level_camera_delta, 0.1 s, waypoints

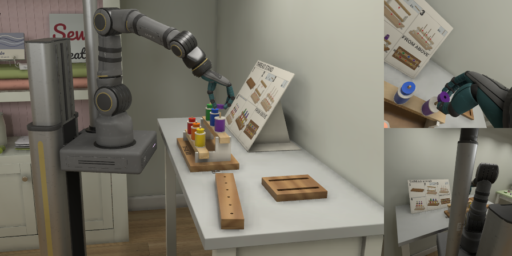R 88 280 1320, 3 100 6, 100 -3 -10, 19, tips 13 23 104, 20 55 105, 6 54 105. Base. Camera 465, 0 26 97, 100 0 0

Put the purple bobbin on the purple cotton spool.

R500500500504500496485t500505499i500498500m500499500 B500501500
